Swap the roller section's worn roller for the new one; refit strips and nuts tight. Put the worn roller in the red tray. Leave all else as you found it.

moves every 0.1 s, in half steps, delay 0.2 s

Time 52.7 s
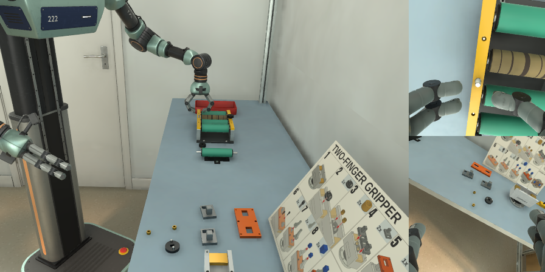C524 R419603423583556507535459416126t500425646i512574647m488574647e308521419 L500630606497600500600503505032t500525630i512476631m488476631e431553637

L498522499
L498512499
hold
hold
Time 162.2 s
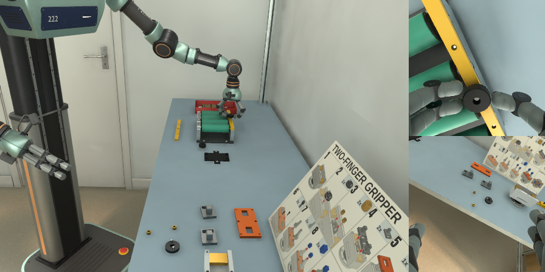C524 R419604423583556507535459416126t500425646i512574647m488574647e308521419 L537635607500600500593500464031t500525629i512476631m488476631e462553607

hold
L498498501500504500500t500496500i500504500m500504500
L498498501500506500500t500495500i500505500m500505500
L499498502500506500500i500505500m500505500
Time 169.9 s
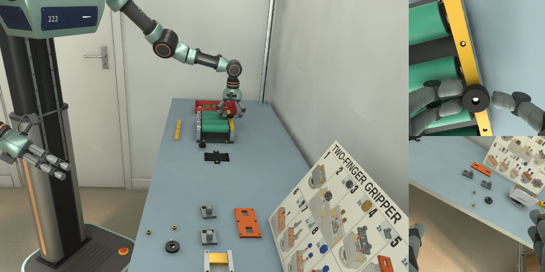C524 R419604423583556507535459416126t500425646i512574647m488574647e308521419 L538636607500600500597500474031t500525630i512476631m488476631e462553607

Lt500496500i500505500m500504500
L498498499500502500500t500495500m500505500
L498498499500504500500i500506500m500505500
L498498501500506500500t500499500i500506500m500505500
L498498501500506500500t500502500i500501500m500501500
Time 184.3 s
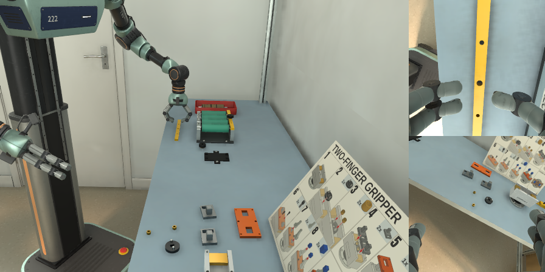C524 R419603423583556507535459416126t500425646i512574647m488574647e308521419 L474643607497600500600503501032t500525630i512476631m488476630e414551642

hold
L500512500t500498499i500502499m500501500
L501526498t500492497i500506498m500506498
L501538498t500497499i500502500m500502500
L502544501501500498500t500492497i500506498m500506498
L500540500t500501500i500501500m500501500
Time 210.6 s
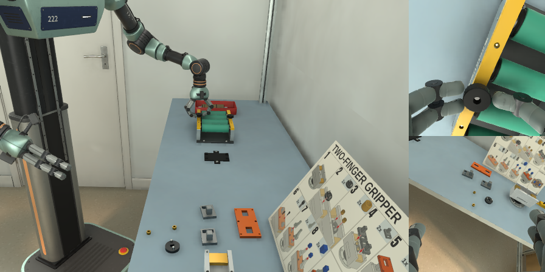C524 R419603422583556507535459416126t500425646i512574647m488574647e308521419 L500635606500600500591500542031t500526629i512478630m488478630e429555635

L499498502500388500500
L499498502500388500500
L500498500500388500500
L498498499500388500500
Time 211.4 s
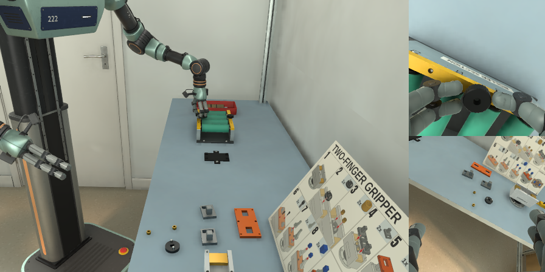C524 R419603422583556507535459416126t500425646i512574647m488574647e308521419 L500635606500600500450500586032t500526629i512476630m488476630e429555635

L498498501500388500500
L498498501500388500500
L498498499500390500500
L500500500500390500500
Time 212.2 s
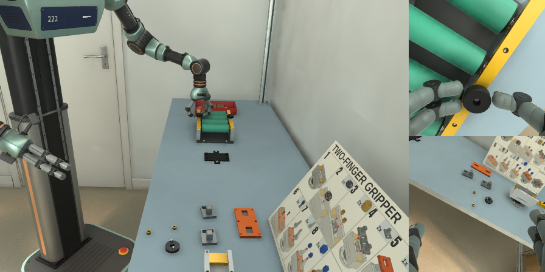C524 R419603423583556507535459416126t500425646i512574647m488574647e308521419 L500635606500600500419500442032t500526629i512476630m488476630e429555635

L498498501500388500500
L500498500500388500500
L500498500500388500500
L498500501500390500500
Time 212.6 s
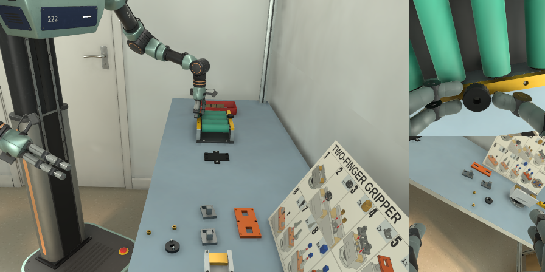C524 R419603423583556507535459416126t500425646i512574647m488574647e308521419 L500635606500600500489500401032t500526629i512476630m488476630e429555635

L498500501500388500500
L498498499500396500500
L500498500500438500500
L499498502500478500500
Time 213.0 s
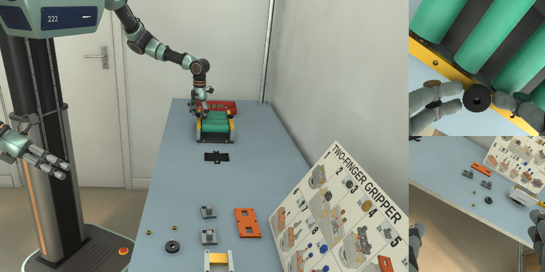C524 R419603423583556507535459416126t500425646i512574647m488574647e308521419 L500635606500600500566500425032t500526629i512476630m488476630e429555635

hold
hold
L498498499500502500500t500495500i500504500m500504500
L498498499500504500500t500494500i500505500m500505500
L498498499500506500500
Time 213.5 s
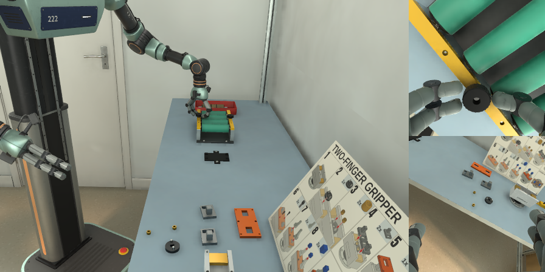C524 R419603423583556507535459416126t500425646i512574647m488574647e308521419 L500635606500600500579500438032t500526629i512476630m488476630e429555635

L498498501500506500500t500502500i500505500m500505500
L498498501500506500500i500501500m500505500
L498498501500514500500i500499500m500505500
L498498499500550500500t500498499i500501499m500501499
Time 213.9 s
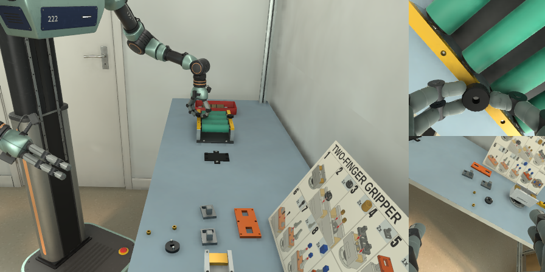C524 R419604422583556507535459416126t500425646i512574647m488574647e308521419 L500635606500600500577500436024t500522630i512481631m488481630e429555635

L500500500500588500500t500495498i500504498m500502498
L502500501500604500500t500493498i500506498m500503498
L501498502498610499500
L501498502499610498500t500495498i500506498m500504498
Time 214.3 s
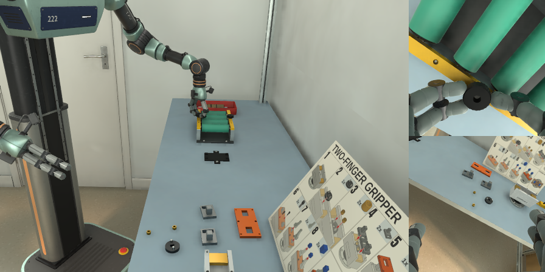C524 R419603423583556507535459416126t500425646i512574647m488574647e308521419 L499635606500600500549500413023t500522629i512481630m488484630e429555635

L502498501501612498500t500494497i500507497
L502498501500610500500m500504498
L502498499500612500500t500493497i500508497m500506498
L501498498500610500500
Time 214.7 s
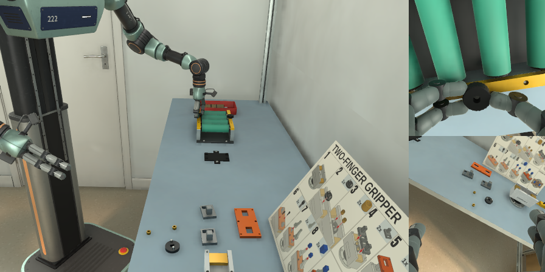C524 R419603423583556507535459416126t500425646i512574647m488574647e308521419 L499635606500600500469500405021t500521629i512481630m488484630e429555636

L501498498500610500500
L501498498500610500500
L499498496500612500500
L499498496500610500500
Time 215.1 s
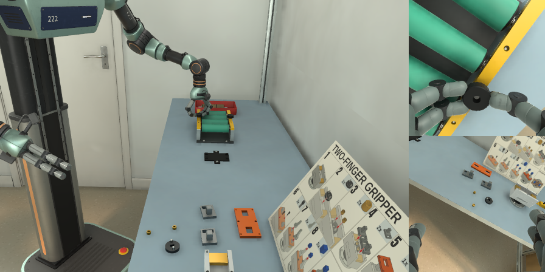C524 R419603423583556507535459416126t500425646i512574647m488574647e308521419 L500635607500600500409500459021t500521629i512482630m488485630e429555635

L499498496498608499500
L497498497498610499500
L497498497500612500500
L497500497500610500500
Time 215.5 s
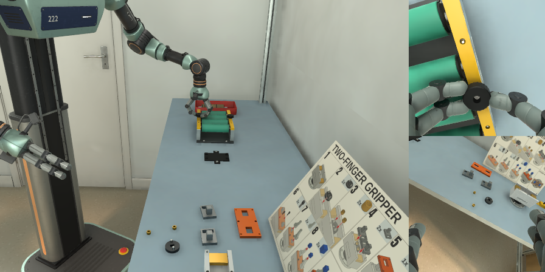C524 R419603423583556507535459416126t500425646i512574647m488574647e308521419 L500635607500600500408500539021t500521629i512482630m488485630e429555635

L497500497500610500500
L495498497500610500500
L494498498500610500500
L494500498500610500500
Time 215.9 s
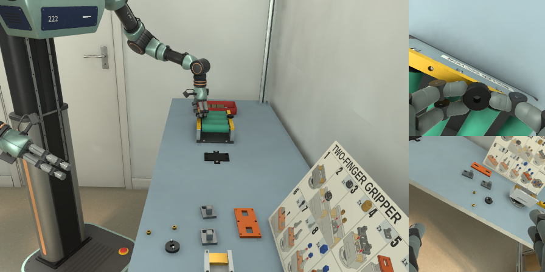C524 R419603423583556507535459416126t500425646i512574647m488574647e308521419 L500635606500600500467500594021t500521629i512482630m488485630e429555635

L494500500500612500500
L496498501500612500500
L496500501500610500500
L496500501501610498500
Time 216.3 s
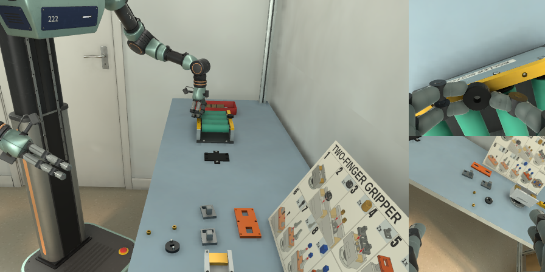C524 R419604422582556507535459416126t500425646i512574647m488574647e308521419 L500635606500600500548500588021t500521629i512482630m488485630e429555635

L495498503501612498500
L497500503500612500500
L497500503500600500500
L497498503500564500500
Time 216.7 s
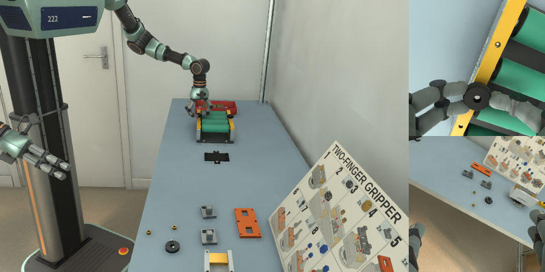C524 R419604422583556507535459416126t500425646i512574647m488574647e308521419 L500635606500600500597500524021t500521629i512482630m488485630e429555635

L499498504500524500500
hold
hold
L499500504501496498500t500494498i500506498m500503499
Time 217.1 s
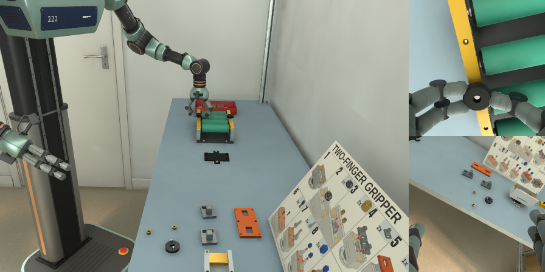C524 R419604422583556507535459416126t500425646i512574647m488574647e308521419 L500636606500600500597500475021t500521629i512482630m488485630e429555635

L499500504500494500500t500498499i500502499m500501499
L499498504500494500500t500501500i500499500m500499500
L499500502500486500500t500502500i500498500m500498500
L499500502500450500500t500503500i500497500m500497500
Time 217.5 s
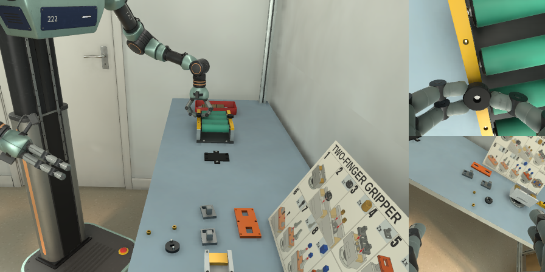C524 R419604422583556507535459416126t500425646i512574647m488574647e308521419 L500635606500600500597500477021t500522629i512482631m488485630e429555635

L499500502500410500500t500504500i500496500m500496500
L499498502500392500500i500496500m500493500
L498498501498390499500t500501500
L498498499498388499500t500499500
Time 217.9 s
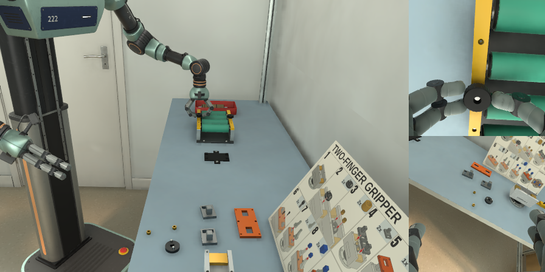C524 R419603423583556507535459416126t500425646i512574647m488574647e308521419 L500636606500600500599500513028t500525629i512479631m488481631e429555635

L498498499500390500500m500499500
L500498500500390500500
L499498502500388500500
L499498502500388500500
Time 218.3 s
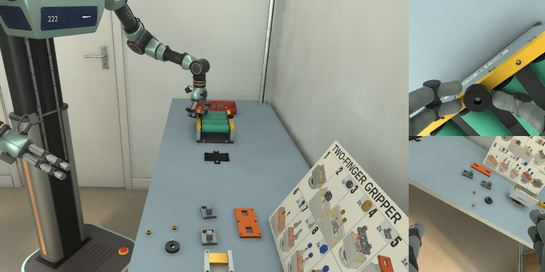C524 R419603423583556507535459416126t500425646i512574647m488574647e308521419 L500636606500600500558500582032t500526629i512476631m488476631e429555635

L498498501500388500500
L498500499500388500500
L498500499498388499500
L498498501498390499500
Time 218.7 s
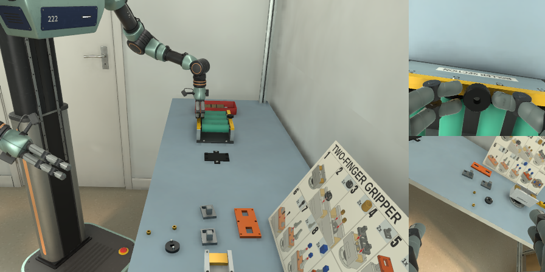C524 R419603423583556507535459416126t500425646i512574647m488574647e308521419 L500635606500600500478500598032t500525629i512476631m488476631e429555635

L498498501500390500500
L499498502500390500500
L500498500500388500500
L499498502500388500500
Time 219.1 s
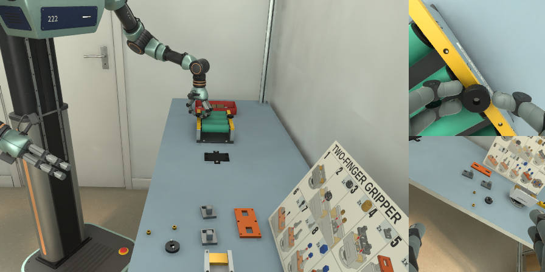C524 R419603423583556507535459416126t500425646i512574647m488574647e308521419 L500636606500600500413500550032t500525629i512476631m488476631e429555635

L498500501500390500500
L498500501498390499500
L498498499498390499500
L500498500500390500500
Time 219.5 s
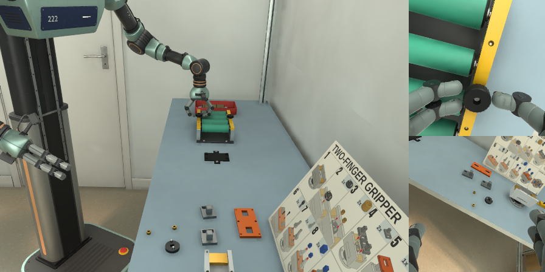C524 R419603422583556507535459416126t500425646i512574647m488574647e308521419 L500636606500600500405500469032t500525629i512476631m488476631e429555635

L500498500500390500500
L498498501500390500500
L498498501500388500500
L498498501500388500500
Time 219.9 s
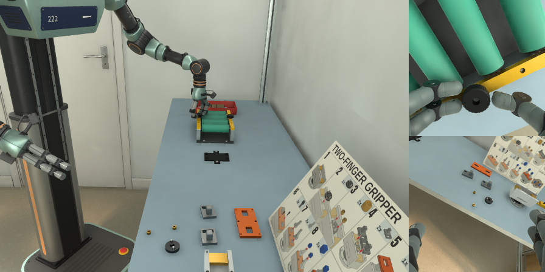C524 R419603423583556507535459416126t500425646i512574647m488574647e308521419 L500636606500600500459500409032t500525629i512476631m488476631e429555635

L498500501500390500500
L498500501500390500500
L500498500500396500500
L500498500500434500500
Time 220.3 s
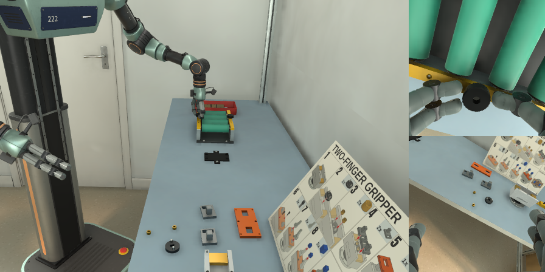C524 R419603423583556507535459416126t500425646i512574647m488574647e308521419 L500636606500600500540500408032t500525629i512476631m488476631e429555635

L498498499500476500500
L498498501
hold
Lt500496500i500504500m500504500
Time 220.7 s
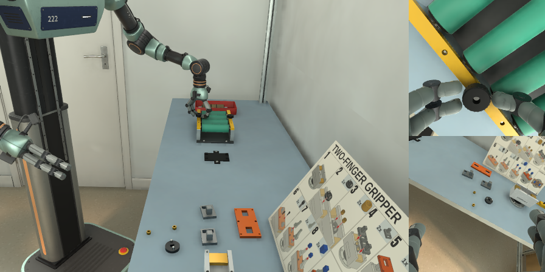C524 R419603423583556507535459416126t500425646i512574647m488574647e308521419 L500636606500600500579500439032t500525629i512476631m488476631e429555635

L499500502500502500500t500495500i500505500m500505500
L500498500500504500500i500505500m500505500
L498498499500506500500t500502500i500505500m500505500
Li500501500m500505500
L498498501498504499500t500500499i500501499m500501499
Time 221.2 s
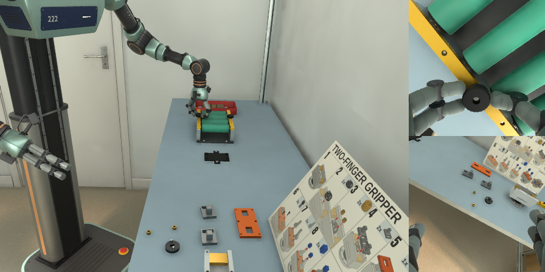C524 R419603422583556507535459416126t500425646i512574647m488574647e308521419 L500636606500600500578500437025t500522630i512480631m488480631e429555635

L500498500498514499500t500495498i500503498m500502498
L500498500500550500500t500494498i500504498m500503498
L500498500501588498500m500502499
L499498502501606498500i500504498m500503498
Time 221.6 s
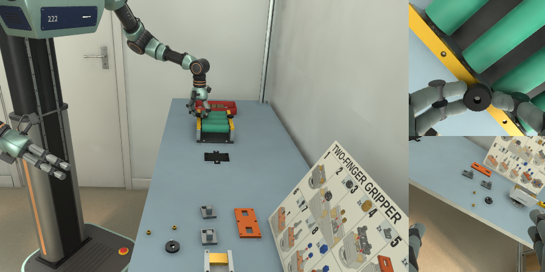C524 R419603423583556507535459416126t500425646i512574647m488574647e308521419 L500635606500600500574500433024t500523629i512481631m488482630e429555635

L498498501500612500500i500505498
L499498502500612500500t500495498m500504498
L500498500500610500500t500494497i500506497
L500498500500610500500m500505498
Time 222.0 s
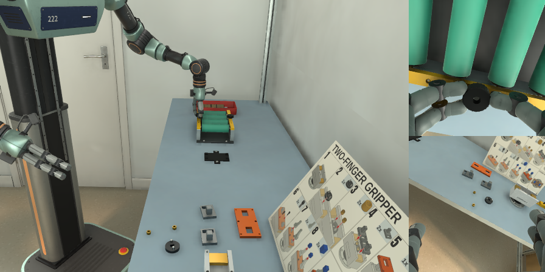C524 R419603423583556507535459416126t500425646i512574647m488574647e308521419 L500636606500600500510500400022t500522629i512481630m488483630e429555635

L500498500500610500500t500492497i500507497m500506498
L500498500501610498500t500493497
L500498500501612498500i500507498m500506498
L498498499500610500500
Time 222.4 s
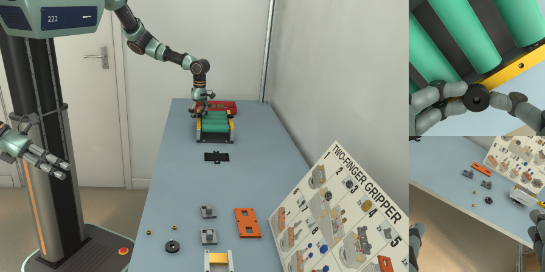C524 R419603423583556507535459416126t500425646i512574647m488574647e308521419 L500636606500600500434500425022t500521629i512482630m488483630e429555635

L498498499500612500500
L498498499500612500500
L498498499500608500500
L498498499500608500500
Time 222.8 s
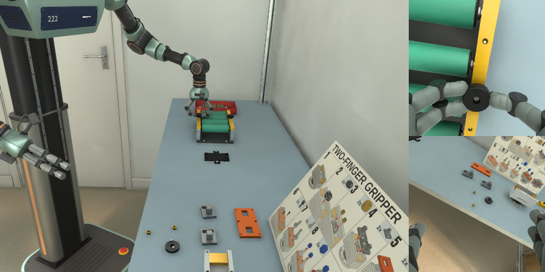C524 R419603423583556507535459416126t500425646i512574647m488574647e308521419 L500636606500600500400500499021t500521629i512482631m488483630e429555635

L499498498500610500500
L498498499500612500500
L498498499500612500500
L498498499501610498500
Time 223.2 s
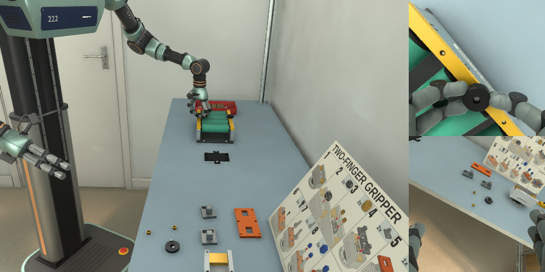C524 R419603423583556507535459416126t500425646i512574647m488574647e308521419 L500636606500600500431500573021t500521629i512482631m488483630e429555635

L496498499501610498500
L496498499502610501500
L496498499502612501500
L498498499500612500500
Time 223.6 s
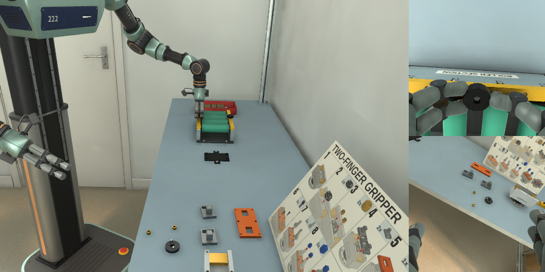C524 R419603423583556507535459416126t500425646i512574647m488574647e308521419 L500636606501600500507500600021t500521629i512482631m488484630e429555635

L498498501500610500500
L498498501501612498500
L498500501501610498500
L498498501500610500500
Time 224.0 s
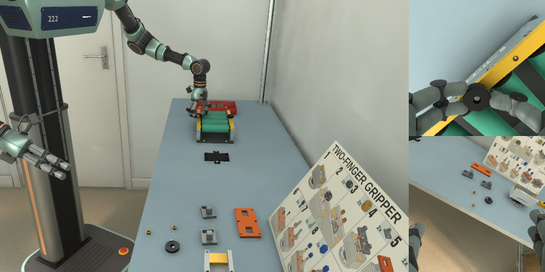C524 R419603423583556507535459416126t500425646i512574647m488574647e308521419 L500636606500600500579500561021t500521629i512482631m488484630e429555635

L498498501500602500500
L498500501500564500500
L498498501500524500500
hold
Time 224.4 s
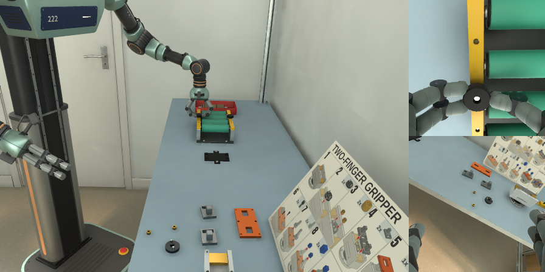C524 R419603422583556507535459416126t500425646i512574647m488574647e308521419 L500636606500600500599500486021t500521629i512482631m488484630e429555635

hold
L498498501501496498500t500494498i500505498m500504499
Lt500498499i500502499m500501499
L498498501500496500500t500501500i500499500m500499500
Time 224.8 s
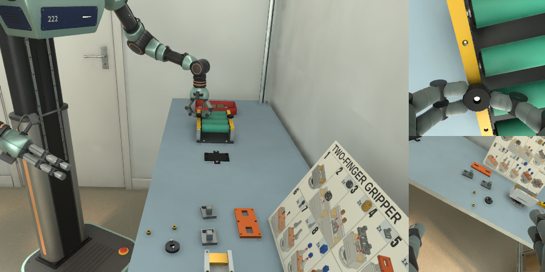C524 R419604422583556507535459416126t500425646i512574647m488574647e308521419 L500636606500600500597500475021t500521629i512482631m488484630e429555635

L499500502500488500500t500502500i500498500m500498500
L500500500500452500500t500503500i500497500m500497500
L498498499500414500500t500504500i500496500m500496500
L498498501498400499500
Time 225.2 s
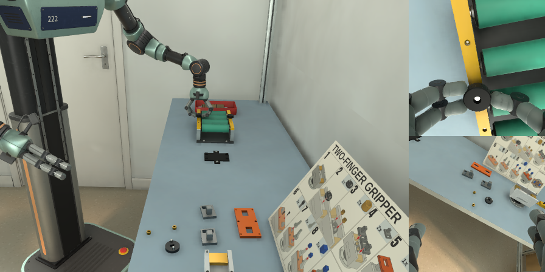C524 R419603422583556507535459416126t500425646i512574647m488574647e308521419 L500636606500600500598500481024t500523630i512481631m488482630e429555635

L499498502498396499500t500501500i500497500m500496500
L499498502500392500500t500499500
L498498499500394500500
L498500499500394500500
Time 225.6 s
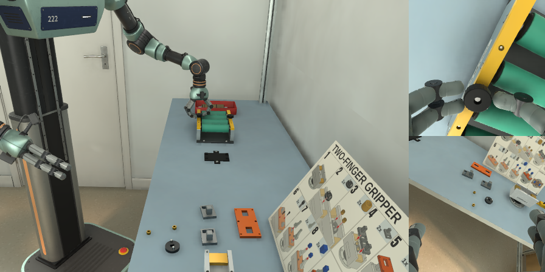C524 R419603423583556507535459416126t500425646i512574647m488574647e308521419 L500636606500600500587500548032t500527629i512477631m488478631e429555635

L498500499500394500500
L499498502500396500500
L499498502498394499500
L499498502498396499500
